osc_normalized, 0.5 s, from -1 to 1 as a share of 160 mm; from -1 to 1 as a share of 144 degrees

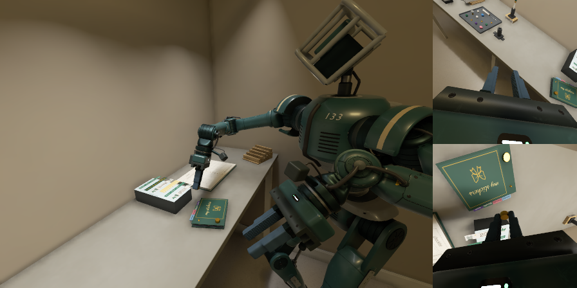R 520 -144 124, 32 22 -92, 40 85 34, 17. L 484 272 232, 79 -16 -60, -19 -98 1, 30. Base. Camera 610 525 510, -24 -92 -31, -96 27 -5

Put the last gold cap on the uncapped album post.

[-0.058, 0.249, 0.019, -0.104, -0.070, 0.272, 1.00, 0.000, 0.000, 0.000, 0.000, 0.000, 0.000, 0.46, 0.000, 0.000, 0.000]
